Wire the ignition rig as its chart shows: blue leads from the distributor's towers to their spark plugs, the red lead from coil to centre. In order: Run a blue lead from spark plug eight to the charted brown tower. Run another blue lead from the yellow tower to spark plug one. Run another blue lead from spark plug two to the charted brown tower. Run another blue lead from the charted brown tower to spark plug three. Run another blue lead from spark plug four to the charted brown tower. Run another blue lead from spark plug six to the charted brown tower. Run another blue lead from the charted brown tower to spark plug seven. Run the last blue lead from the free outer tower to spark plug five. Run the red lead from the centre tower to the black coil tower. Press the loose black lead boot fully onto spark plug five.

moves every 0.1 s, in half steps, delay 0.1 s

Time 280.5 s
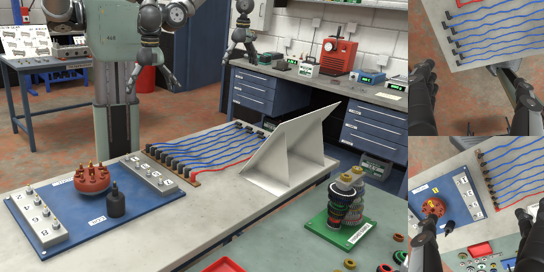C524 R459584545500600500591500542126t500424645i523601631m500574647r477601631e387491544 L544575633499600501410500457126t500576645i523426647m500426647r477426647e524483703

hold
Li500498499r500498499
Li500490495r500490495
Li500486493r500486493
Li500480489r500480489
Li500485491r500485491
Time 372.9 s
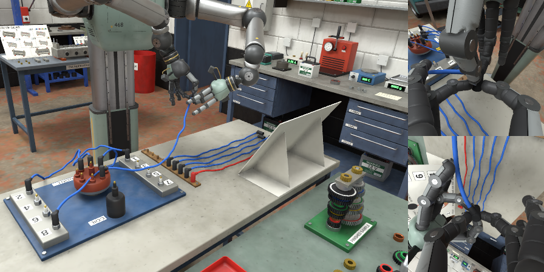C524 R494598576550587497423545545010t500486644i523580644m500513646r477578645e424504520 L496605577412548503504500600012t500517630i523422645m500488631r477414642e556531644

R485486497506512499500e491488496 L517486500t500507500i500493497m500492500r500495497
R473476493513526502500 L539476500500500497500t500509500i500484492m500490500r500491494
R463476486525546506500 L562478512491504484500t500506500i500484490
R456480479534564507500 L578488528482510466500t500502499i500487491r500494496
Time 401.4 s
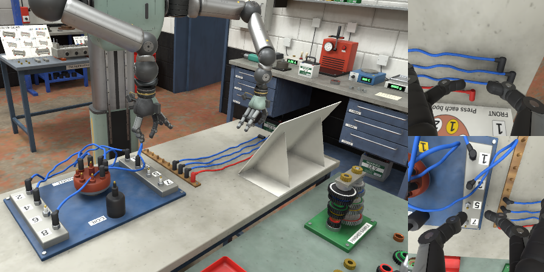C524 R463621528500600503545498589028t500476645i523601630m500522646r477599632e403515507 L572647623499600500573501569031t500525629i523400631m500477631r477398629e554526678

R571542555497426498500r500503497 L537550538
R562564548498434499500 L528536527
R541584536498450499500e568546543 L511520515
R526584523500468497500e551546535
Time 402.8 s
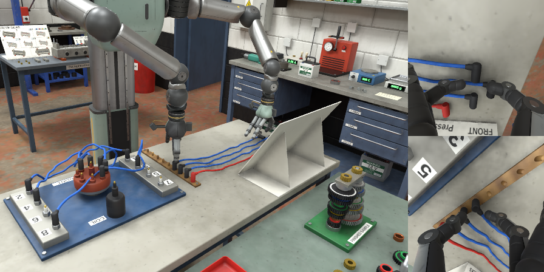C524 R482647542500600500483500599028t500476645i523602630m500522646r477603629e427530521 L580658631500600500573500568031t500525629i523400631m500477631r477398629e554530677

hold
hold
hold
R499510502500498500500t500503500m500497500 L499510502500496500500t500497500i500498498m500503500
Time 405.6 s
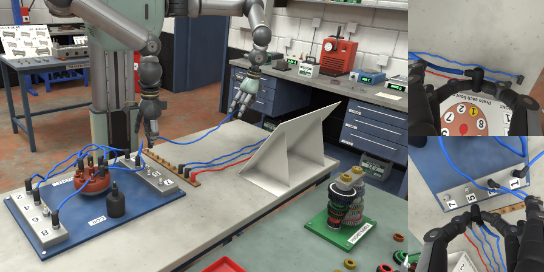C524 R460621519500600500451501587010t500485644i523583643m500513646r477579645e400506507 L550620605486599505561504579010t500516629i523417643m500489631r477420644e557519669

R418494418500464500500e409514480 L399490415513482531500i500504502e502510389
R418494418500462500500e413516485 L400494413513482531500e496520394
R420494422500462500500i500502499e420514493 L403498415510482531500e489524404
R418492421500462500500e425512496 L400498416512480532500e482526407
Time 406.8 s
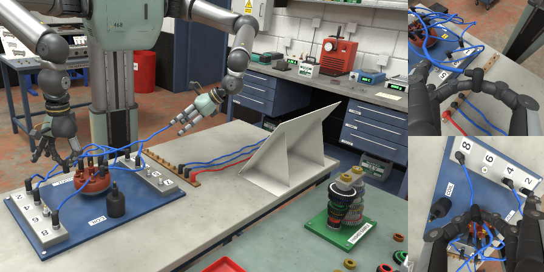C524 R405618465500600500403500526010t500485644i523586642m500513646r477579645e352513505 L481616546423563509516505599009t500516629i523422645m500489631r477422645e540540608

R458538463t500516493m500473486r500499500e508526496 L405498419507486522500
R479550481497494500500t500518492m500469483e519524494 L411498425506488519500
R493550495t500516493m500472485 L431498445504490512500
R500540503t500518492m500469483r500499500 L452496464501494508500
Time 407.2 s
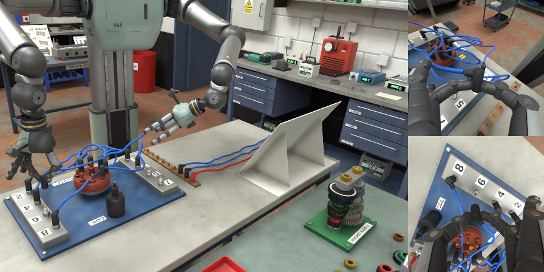C524 R397628457500600500402500518010t500485644i523586642m500513646r477578645e354518504 L461616528414550505506500600009t500516629i523422645m500489631r477422645e527547596

R503524507t500517492m500471484 L479498485
R501504506t500511495i500501499m500479490r500497501
Rt500509497i500502499m500483493r500499501 L499498504498498499500
L499498504
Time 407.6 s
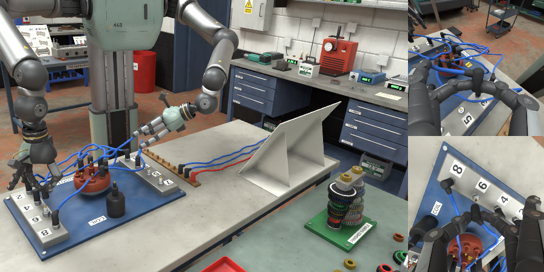C524 R397632457500600500402500518010t500485644i523585643m500513646r477576646e354520504 L456616524413548504504499600009t500516629i523422645m500489631r477422645e524548594

Rr500501500
hold
R500498503
R502498504 L501498506
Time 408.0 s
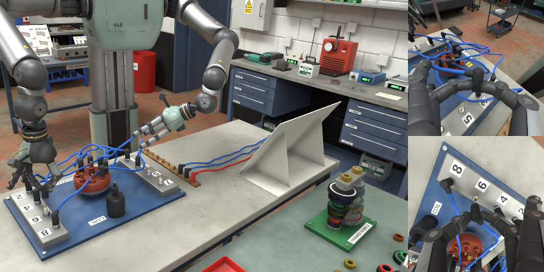C524 R397632457500600500402500518011t500484644i523587642m500513646r477577646e354520504 L456616524413549503504499600009t500516629i523422645m500489631r477422645e525548594

R504498505 L503498507
R503496507
L501498506
hold
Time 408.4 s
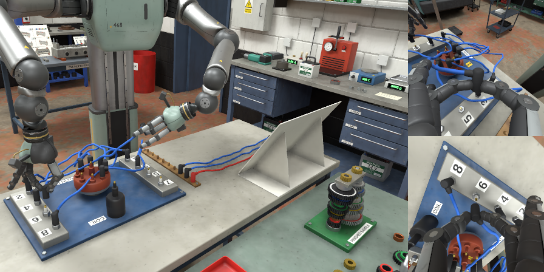C524 R398632457500600500402500518011t500484644i523587641m500513646r477577646e355520504 L457616525413549503504500600009t500516629i523422645m500489631r477422645e525548594

R500498503
hold
hold
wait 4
R498512496507500500500
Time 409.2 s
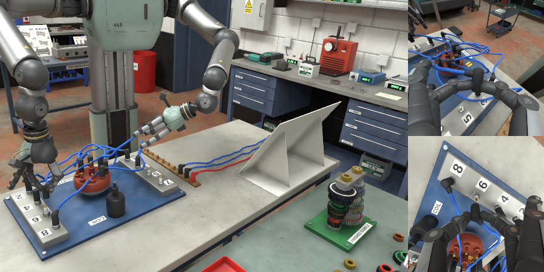C524 R398632457500600500402500518011t500484644i523587641m500513646r477577646e355520504 L457616525413549503504499600009t500516629i523422645m500489631r477422645e525548594

R494528491513500502500e548542490
R496534495512500501500
R500532500
R500528503
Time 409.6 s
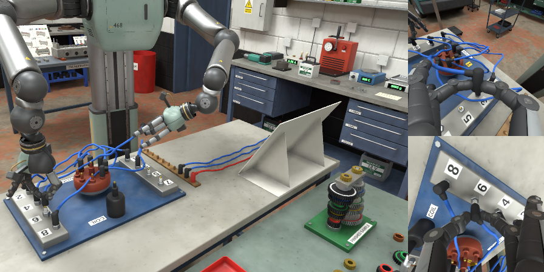C524 R397639455500600507402498518011t500484645i523587641m500513646r477577646e361527503 L457616525413549503504499600009t500516629i523422645m500489631r477422645e525549594

R499528504
R499528504t500512495i500502499m500482491r500501499
R499530504t500514494m500478490
R500522503t500516493m500475488
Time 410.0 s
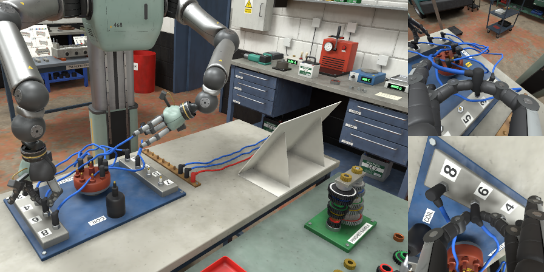C524 R397645455500600507402499518010t500484644i523588641m500512646r477577645e364531503 L457616525413549503504500600009t500516629i523422645m500489631r477422645e525549594

R500512503t500519491m500472485
Rt500520490m500469483
R499506504t500522489m500466481
R499492504
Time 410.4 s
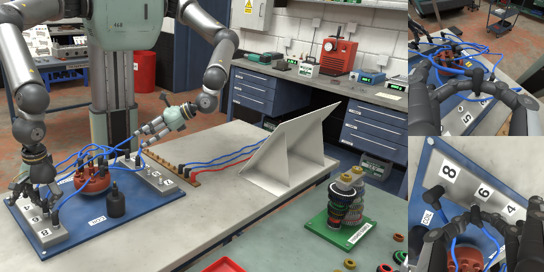C524 R397645455500600507402499518009t500485644i523589640m500512645r477578645e364531503 L457616525413549503504500600009t500516629i523422645m500489631r477422645e525549594

R500480503
R500480503t500520490m500469483 L499498504
Rt500522489m500468481
Rt500523488m500466479
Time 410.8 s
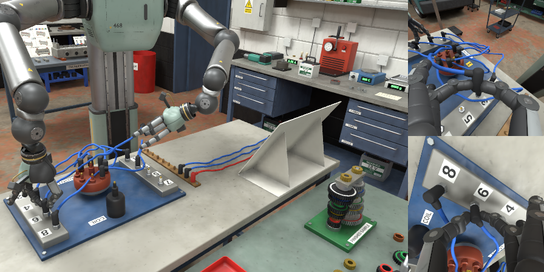C524 R396644455499600508402498518010t500484644i523589640m500512646r477578645e362530503 L457616524413549504504499600009t500516629i523422645m500489631r477422645e525549595

hold
hold
R502496504
R502508504
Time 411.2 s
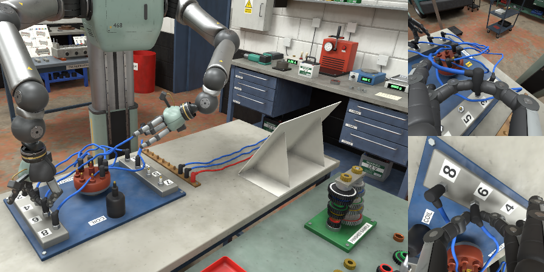C524 R397644455500600507402498518010t500485644i523589640m500512646r477578645e363530503 L457616525413549503504499600009t500516629i523422645m500489631r477422645e525549595

R502518504
R502526504
R499528504
hold
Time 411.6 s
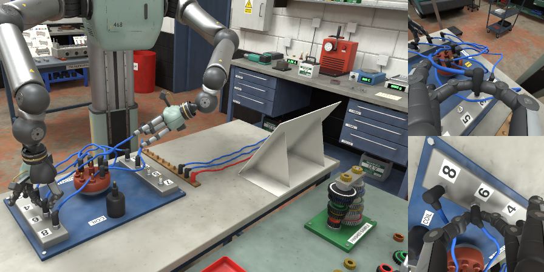C524 R397646455500600506402499519009t500486643i523589640m500513646r477578645e364531503 L457616526413549503504500600009t500516629i523422645m500489631r477422645e525549594

R497518505502500501500
hold
hold
R497502505
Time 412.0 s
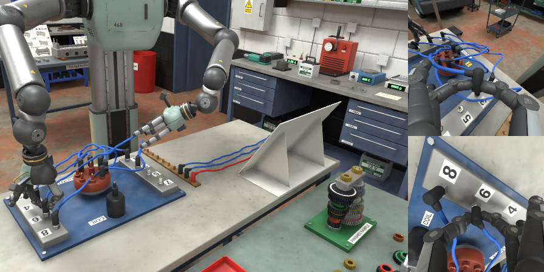C524 R397646455500600507402498519009t500486643i523589640m500513646r477578645e365532503 L457616525413549503504500600009t500516629i523422645m500489631r477422645e525549594

R497488505
R498488506
R499490504t500519491m500468482
Rt500521490m500465479
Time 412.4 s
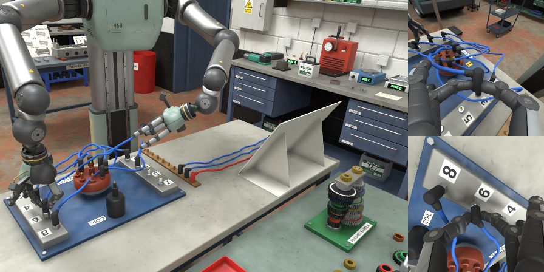C524 R397645455499600508402498518010t500486643i523589640m500513646r477578645e363530503 L457616524413549504504499600009t500516629i523422645m500489631r477422645e525549595

hold
Rt500522489
Rt500518491m500471484
R499494504t500507497m500488495
R499496504t500499500m500501500
hold
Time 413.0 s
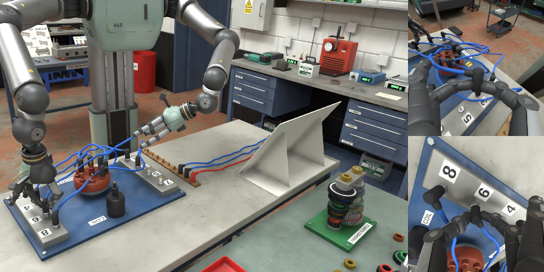C524 R397645455500600507402498519012t500484644i523589640m500514647r477578645e363530503 L457616525413549503504499600009t500516629i523422645m500489631r477422645e525549595

R499496504t500499500
R499474504m500500499
R501446506t500498500m500502500
R505412513500502500500t500493500i500504497m500508500r500507497
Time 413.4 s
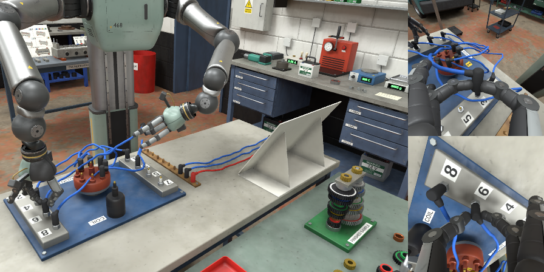C524 R397639455500600507402498519015t500483644i523589640m500515646r477578645e361527503 L457616525413549503504499600009t500516629i523422645m500489631r477422645e525549595

R511388522500504500500i500507495r500514493
R517376529500504500500t500495501i500507495m500505500r500514492
R522374535500506500500i500508494m500502500r500516489
R533392555501508496500
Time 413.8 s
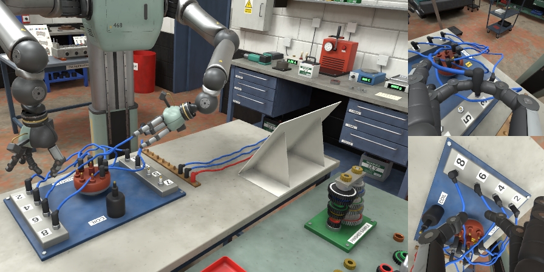C524 R400614461501600506402499522028t500477645i523596635m500522647r477592637e352514505 L457616525413549503504499600009t500516629i523422645m500489631r477422645e525549595

R548410575500508490500i500505496r500509493e464464514
R558442592500508483500i500504496r500505496e458484515
R566464605500508476500i500504497r500503497e451500517
R567480610498508472500i500503497r500502498
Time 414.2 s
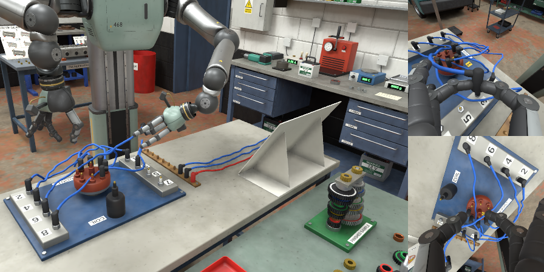C524 R413600479514599504405512528028t500476645i523600632m500522647r477601630e340510509 L457616525413549503504499600009t500516629i523422645m500489631r477422645e525548594

R570484610499508470500
R571484611500508468500
R571486611500508468500
R574490610501508471500e492512501
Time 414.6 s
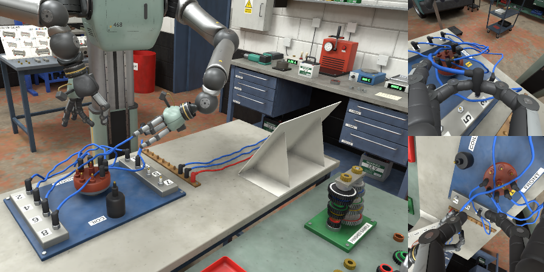C524 R429597502535594501412533533028t500476645i523603629m500522647r477602629e332514513 L457616525413549503504499600009t500516629i523422645m500489631r477422645e525548594

R573498605501506474500e517510493
R571514584501504481500e535514481
R564534562501502488500e552520475
R554540545
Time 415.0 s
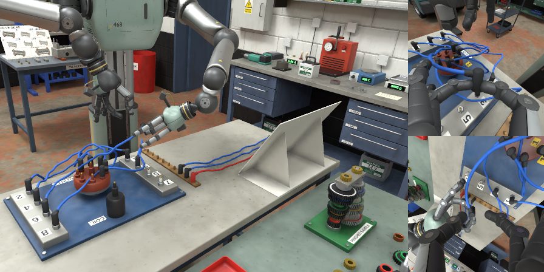C524 R445600520548588499418545536028t500476645i523603629m500522647r477602629e339516509 L457616525413549503504500600009t500516629i523422645m500489631r477422645e525548594

R540536533
R525516517
R508506510
hold
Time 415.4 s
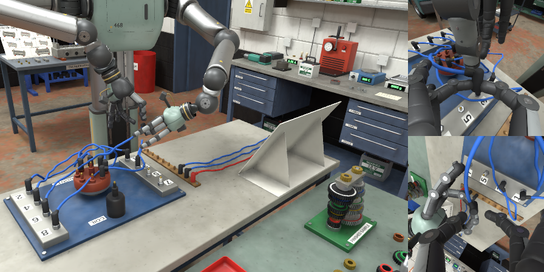C524 R451605524548587499419545536028t500476645i523603629m500522647r477602629e347519506 L457616525413549503504499600009t500516629i523422645m500489631r477422645e525549594

hold
R508504503498500499500t500502500m500498500
R519512504496502499500t500505500m500495500
R521518505t500505500m500495500
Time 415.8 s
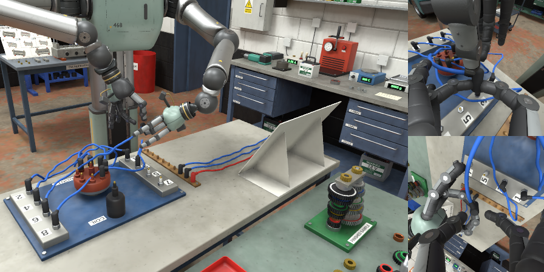C524 R452606524549587498419546536025t500478645i523603629m500521647r477602629e349520506 L457616525413549503504499600009t500516629i523422645m500489631r477422645e525549594

R517518504496502499500t500505500m500495500
R508512503t500505500m500495500
R502506504t500505500m500495500
Rt500505500m500495500
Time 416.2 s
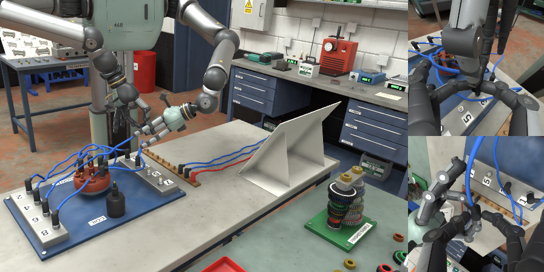C524 R454609524549587496419547536015t500483645i523603629m500515647r477602629e352522505 L457616525413549503504499600009t500516629i523422645m500489631r477422645e525549594

Rt500504499m500494498
Rt500513494i500495504m500480490r500496503
Rt500521489i500494505m500468481r500494505
Rt500524487i500494505m500465478r500494505
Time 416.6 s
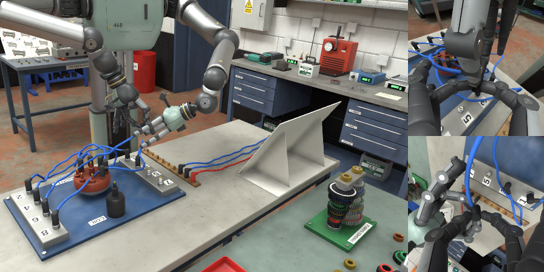C524 R454610524549587496420547536010t500485645i523599632m500513646r477600631e352522505 L457616525413549503504500600009t500516629i523422645m500489631r477422645e525549594

Ri500494505m500465479r500494505
Ri500494505r500494505 Lt500493496m500514492
Ri500493505r500493505 L502498504t500497499m500505498
Ri500493504r500493504 Lt500501500m500499500
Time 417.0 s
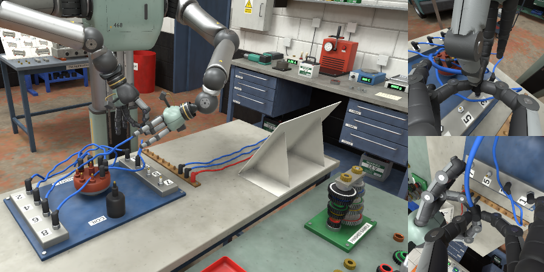C524 R454610524549587496420547536010t500486644i523594636m500513646r477594636e352522505 L457616525413549503504500600009t500516629i523422645m500489631r477422645e525549594

Ri500493504r500493504 L502498504
Ri500493504r500493504 Lt500501500m500499500
Ri500493504r500493504 Lt500502500m500499500
R497496500i500493504r500493504 L505494503t500504500m500497500
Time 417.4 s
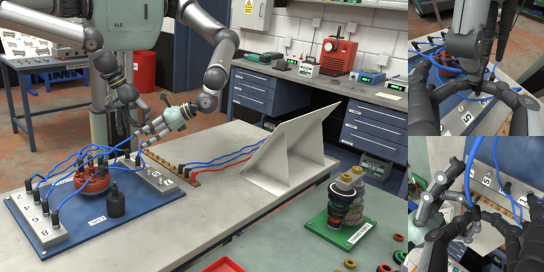C524 R454610524549587496420547536010t500486644i523584642m500513646r477584642e352522505 L457616525413549503504499600012t500517630i523422645m500487632r477422645e525549594

R482488487498498506500i500494503r500494503 L527482504t500508500i500492496m500492499r500492496
R463480472499492516500 L551472507498502499500t500509499i500486492m500490499r500486492
R444486444496486534500e511458498 L580474524491504484500t500506499i500486492r500486492
R429500416496480551500e537452492 L598486549485510465500t500502500i500487491r500487491
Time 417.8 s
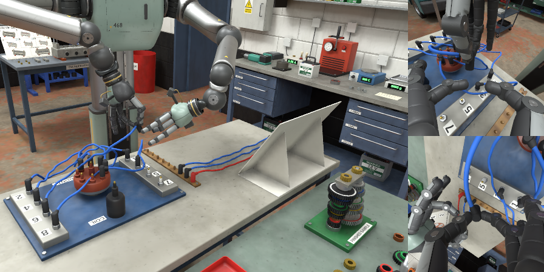C524 R448607519541591497414540532010t500486644i523579645m500513646r477579645e350519505 L465612526414551503504501600027t500524629i523413641m500480631r477413640e527545595

R423516407500482556500e556462490 L598502569478518448500i500488491r500488491
R420530405501490554500 L595518581474526433500i500491493r500491493
R422542409501496537500 L585522581475532424500i500494495r500494495e543428547
R427552422500498517500 L576524580479534425500i500497497e527430531
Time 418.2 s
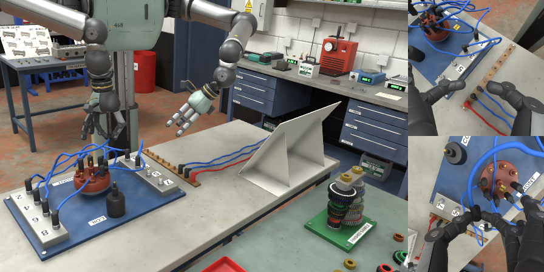C524 R429613496503600500403503523010t500486644i523579645m500513646r477578645e359512504 L490616542449586502527513595031t500525629i523399631m500477631r477399630e544529610

R448558452 L574522579484534428500
R477554481499500502500 L575524577489532432500
R497532498499500502500 L565522565496524451500
L550516547499514470500
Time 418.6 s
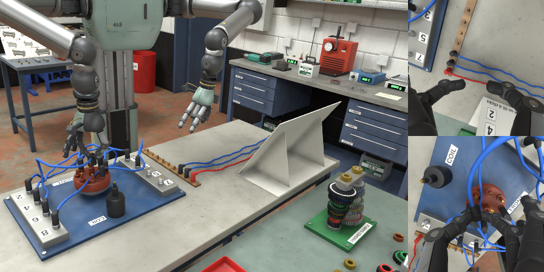C524 R422624489500600501403500522010t500486644i523579645m500513646r477578645e359517503 L507621558494600500552503585030t500525629i523398629m500477631r477398629e547520616

L529508525499508487500
hold
R498498503 L498500503501500498500
hold
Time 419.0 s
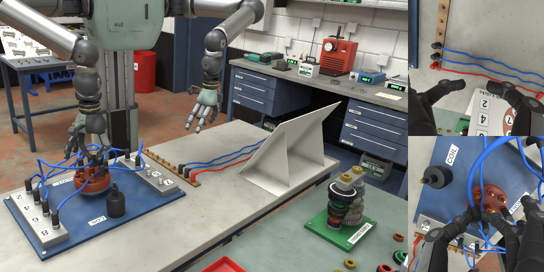C524 R423624490500600500402500522010t500486644i523579645m500513646r477578645e359517503 L511622561500600500555500583030t500525629i523398629m500477631r477398629e548520617

hold
hold
hold
hold
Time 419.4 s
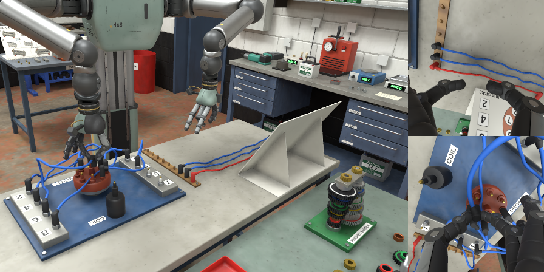C524 R422624489500600500403500522010t500486644i523579645m500513646r477578645e359517503 L511622561500600500555500584030t500525629i523398629m500477631r477398629e548520616

hold
hold
hold
hold
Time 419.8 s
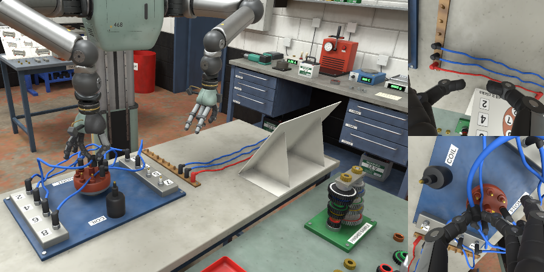C524 R422624490500600500403500522010t500486644i523579645m500513646r477578645e359517503 L511622561500600500555500584030t500525629i523398629m500477631r477398629e548520616

hold
R495512494502500501500
R491526484505500503500
R492532487
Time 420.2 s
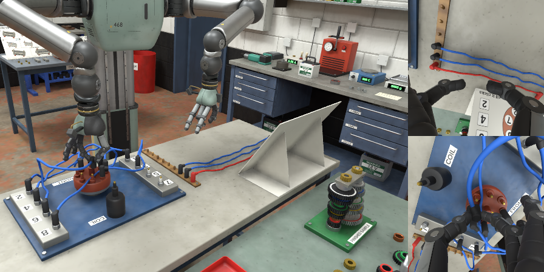C524 R421627488499600502403499522010t500486644i523579645m500513646r477578645e360518503 L511622561500600500555500584030t500525629i523398629m500477631r477398629e548520616

R496532495
R499530502
R499530504
R499528502
